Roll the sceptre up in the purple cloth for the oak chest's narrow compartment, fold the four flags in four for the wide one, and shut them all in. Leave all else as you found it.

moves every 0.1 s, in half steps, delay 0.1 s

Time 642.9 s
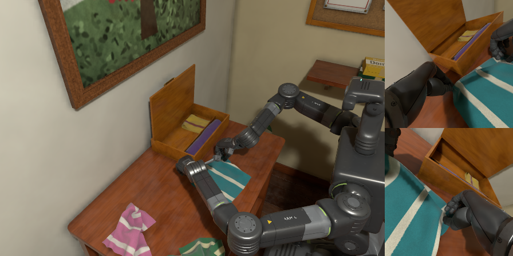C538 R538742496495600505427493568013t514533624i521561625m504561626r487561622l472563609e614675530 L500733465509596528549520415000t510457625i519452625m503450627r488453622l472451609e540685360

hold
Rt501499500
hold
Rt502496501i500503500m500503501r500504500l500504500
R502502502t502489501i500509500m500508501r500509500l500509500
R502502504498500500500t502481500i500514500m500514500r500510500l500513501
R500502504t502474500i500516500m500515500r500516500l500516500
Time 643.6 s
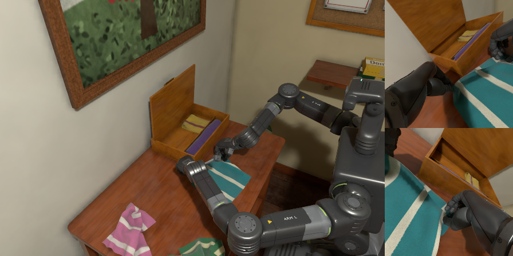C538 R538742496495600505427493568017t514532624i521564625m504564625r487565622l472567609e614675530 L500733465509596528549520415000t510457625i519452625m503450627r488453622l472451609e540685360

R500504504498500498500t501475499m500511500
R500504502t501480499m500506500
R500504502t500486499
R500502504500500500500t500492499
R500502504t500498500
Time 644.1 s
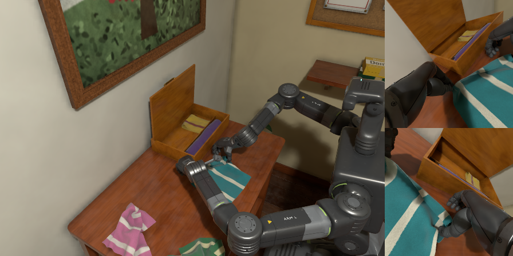C538 R537742497496600503427495568061t516504623i521580625m504580625r487581622l472583609e614675530 L500733465509596528549520415000t510457625i519452625m503450627r488453622l472451609e540685360

R500502504498500498500t499502500
R500502504t499505501
R498500506t499507501
R498500506t499508501
R500500506500500500500t500509500
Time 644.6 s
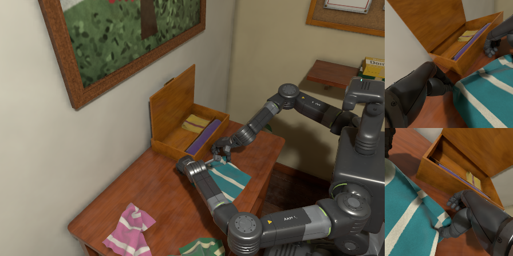C538 R536742497498600502427497568061t515504624i521580625m504580625r487581622l472583609e614675530 L500733465509596528549520415000t510457625i519452625m503450627r488453622l472451609e540685360

R500502504t500510500
Rt500509500
Rt500508500
hold
Rt500505501
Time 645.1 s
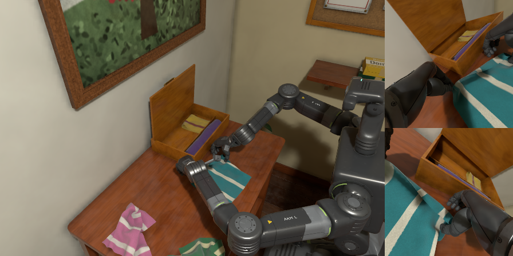C538 R535742498498600502427498568052t515513624i521580625m504580625r487581622l472583609e614675530 L500733465509596528549520415000t510457625i519452625m503450627r488453622l472451609e540685360

hold
hold
R506502500502500502500t501502500 L504494498502502498500
R510500499506500504500 L506490494502504496500
R514500495507500508500t501501500 L509486489504504492500
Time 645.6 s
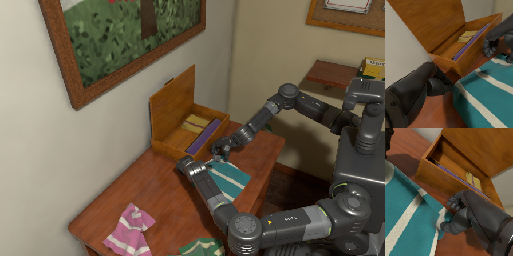C538 R536742498498600502427497568049t515516625i521580625m504580625r487581622l472583609e614675531 L500732464510595529548520415000t510457625i519452625m503450627r488453622l472451609e540685359

R518498493509500511500t500499500e500494500 L511480487507506490500t507476490
R523498491509500511500e500494500 L513480485505508488500
R521498489508500506500t499495500e500496500 L515480487505508486500
R521500491504500504500t499495500e500496498 L517482489505508486500
R521500491t499494500e502498500 L517484489503508486500
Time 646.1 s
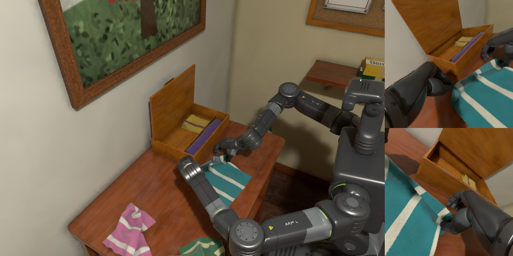C538 R539741496490599509428487568048t516517624i521580625m504580625r487581622l472583609e614674531 L503728461521592532545520413000t510457625i519453624m503450627r488453622l472451609e541687356

R518500493t499494500 L513486491501506488500
R514502495 L510490495501504490500
Rt499495500
L504496500500502498500
Rt499495501
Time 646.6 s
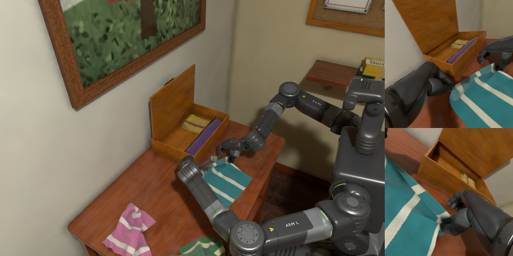C538 R542741495490599509428486568051t515514624i521580625m504580625r487581622l472583609e615673531 L506726459530590532543517411000t510457625i519453624m503450627r488453622l472451609e541688355

hold
R504500498t500501501i500497500m500497500r500497500l500496500
R504496498t500502500i500499500m500499500r500494500l500494500 L504498500
R504490498502500500500t501509499i500496500m500498500 L504500502
R502478498504500502500t500504500i500497500m500497500r500497500l500498500 L506500502
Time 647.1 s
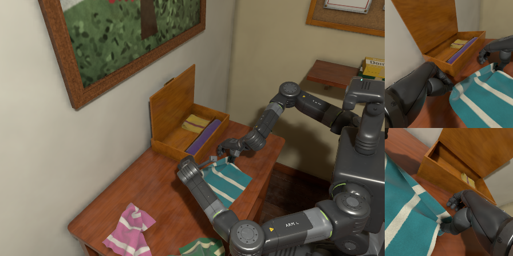C538 R542740494490599509428487568049t515515625i521578625m504579625r487577622l472578609e615673531 L506726459530590532543517411000t510457625i519453624m503450627r488453622l472451609e541688355

R502470498504500504500t500506499i500496500r500496500l500497500 L508500504
R500468496504500504500t499499500i500499500m500498500r500501500l500501500 L508500504
R498470494502500506500m500499500r500501500l500501500 L508502504
R495476490503498510500t500498500 L506502502502500498500
R493480488505498514500 L504500500502500496500
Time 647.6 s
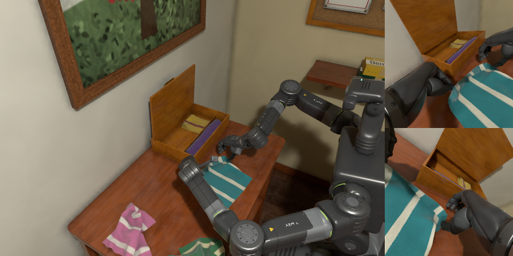C538 R541733493486598512429482567041t515519624i521575625m504576625r487575622l472578609e615670531 L507727460530590532543517411000t510457625i519453624m503450627r488453622l472451609e541688356

R491482483505498514500
R491484483503498514500 L502496500500500498500
R493488488503498512500e491494489 L502496500502500498500
R495492492504500508500
R496492496502500504500 L502498500500500498500
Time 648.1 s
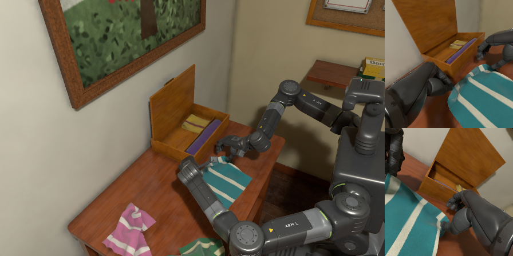C538 R538730490474595515430471565042t515519624i521575625m504575625r487576622l472578609e613669528 L507727460532589533543517412000t510457625i519453624m503450628r488453622l472451609e541689355

R500496500500500502500
L504498502
hold
R504498500
hold
R500498498t500505500i500495500m500495500r500495500l500495500
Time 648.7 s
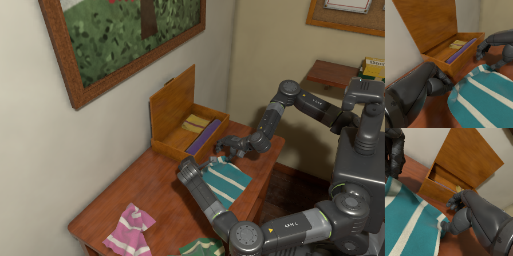C538 R538730489473595516431470565042t515519624i521575625m504575625r487576622l472578609e612669528 L507727460533588533543517411000t510457625i519453624m503450628r488453622l472451609e541689356

R496502494502500502500
R493504490506498502500i500495500
R487508483508498502500t500505500m500499500
R485508481508498504500t500500501m500499500
R485508479510498505500t500504499i500497499m500498499
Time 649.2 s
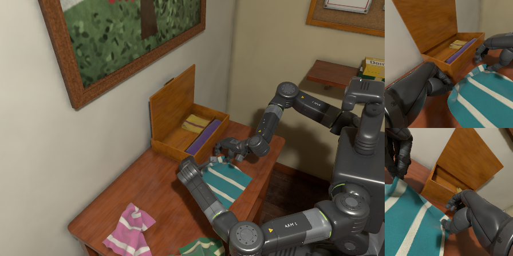C538 R535731486472594519430466563031t515525624i521570625m504571625r487571622l472573609e609670525 L507727460533588533543517411000t510457625i519453624m503450628r488453622l472451609e541689356

R483508481510498505500t500499500i499500500m500499500
R483510479510498503500i500501500
R485512483508498502500
R483512485e484506475
R483514491502500502500
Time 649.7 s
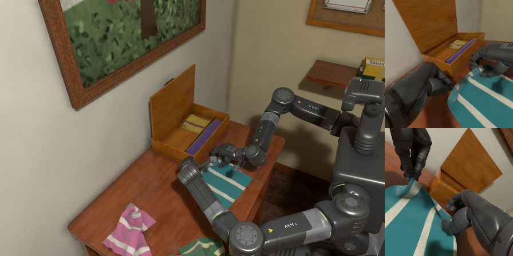C538 R530734482469591526430459559030t515524624i521570625m504570625r487571622l472573609e604673517 L507727460533588533543517411000t510457625i519453624m503450628r488453622l472451609e541689356

R482516493
R484518499
R480512505
R477506511
R479500513
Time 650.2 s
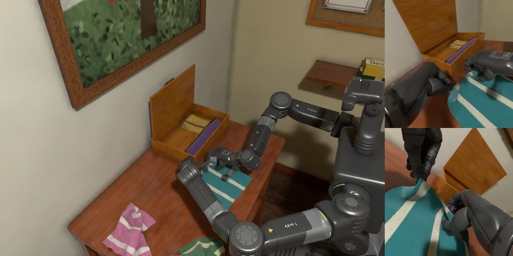C538 R524739481468591527431458559031t515524624i521570625m504570625r487571622l472573609e601676513 L507727460533588533543517411000t510457625i519453624m503450628r488453622l472451609e541689356

R481498513
R485498511
R492498507
hold
hold
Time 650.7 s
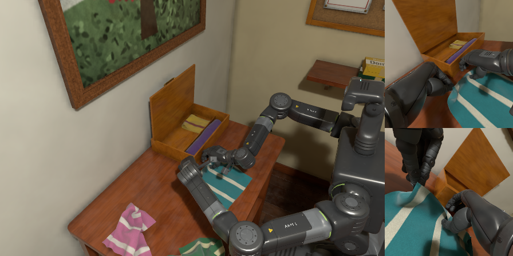C538 R520739484468591527431458559031t515524624i521570625m504570625r487571622l472573609e601677513 L507727460533588533543517411000t510457625i519453624m503450628r488453622l472451609e541689356

hold
R502498502t500504500i500495500m500495500r500495500l500495500
hold
R502500504t500504500m500495500r500495500l501495500
R500502504t500504500i500495500m500495500r500495500l501495500
R500502504t500504500i500495500r500496500l500495500
R500500504i500496500
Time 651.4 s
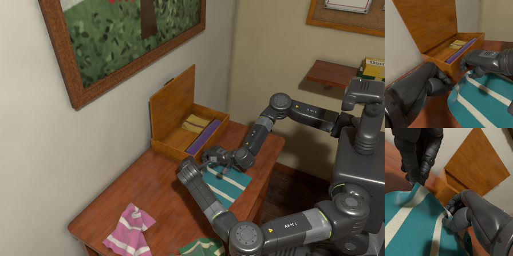C538 R520739484468591527431458559021t515529624i521565625m504564625r487565622l473567609e601677513 L507727460533588533543517411000t510457625i519453624m503450628r488453622l472451609e541689356

Rt500503500r500494500l500494500
R502500502t500509497i500496498m500497499r500494500l500494500
Rt500502500i500499500m500499500r500498500l500499500e498496496
Rt500499500i500501500m500501500r500503500l500504500
Ri500502501
